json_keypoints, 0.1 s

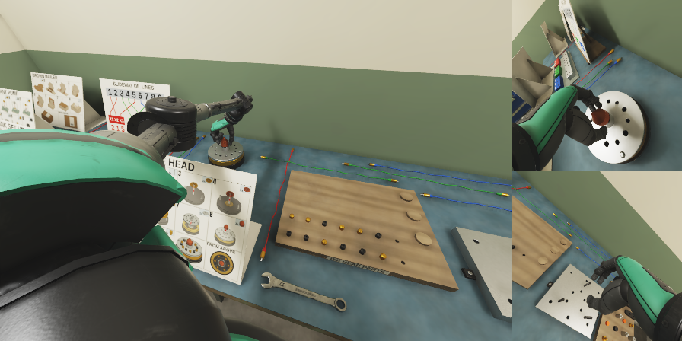R 601 -301 307, 1 0 -100, 87 50 1, 31, tips 15 23 124, 24 70 125, 6 70 125, -10 40 66, -21 39 60. L 489 653 102, 0 1 -100, 36 -93 -1, 38, tips 15 -20 124, 24 -73 126, 6 -74 125, -10 -40 66, -22 -39 59. Base. Head 43 40. Camera 71 59 557, 54 52 -66, 69 -73 -2
{"right": {"points": [599.5, -301.0, 427.5, 578.6, -313.8, 307.2, 623.2, -288.3, 307.7], "thumb": [14.6, 23.3, 124.4], "index": [23.7, 69.5, 125.1], "middle": [5.9, 69.9, 124.9], "ring": [-9.9, 40.4, 65.7], "little": [-21.4, 38.6, 59.8]}, "left": {"points": [489.2, 651.7, 222.2, 500.0, 625.8, 102.0, 478.9, 679.7, 102.4], "thumb": [15.3, -20.5, 124.1], "index": [24.2, -73.3, 125.5], "middle": [6.2, -73.5, 125.4], "ring": [-9.7, -40.0, 65.9], "little": [-21.6, -38.9, 59.4]}, "base": [0.0, 0.0, 0.000], "head": [0.758, 0.705]}

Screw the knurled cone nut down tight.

{"right": {"points": [600.2, -301.2, 427.0, 579.2, -313.9, 306.8, 623.9, -288.4, 307.3], "thumb": [14.5, 23.4, 123.7], "ring": [-10.0, 40.4, 65.7], "little": [-21.1, 38.6, 59.9]}, "left": {"points": [489.9, 651.3, 221.7, 500.2, 626.2, 101.5, 479.8, 678.6, 101.9], "thumb": [15.2, -22.0, 124.1], "index": [24.2, -70.7, 125.5], "middle": [6.2, -71.4, 125.3], "ring": [-9.8, -40.3, 65.3], "little": [-21.0, -39.7, 58.6]}, "base": [0.1, 0.0, 0.000]}
